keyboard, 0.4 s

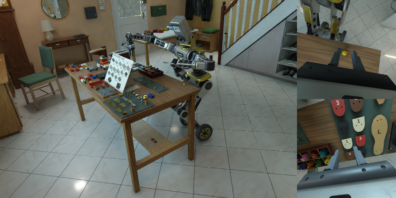R -242 628 2355, 1 100 0, -55 0 84, 42. L 264 749 1833, 44 85 29, 54 0 -84, 34. Base. Camera 1609, -4 45 89, 100 8 0

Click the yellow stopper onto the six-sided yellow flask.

L> d1 f24 w4
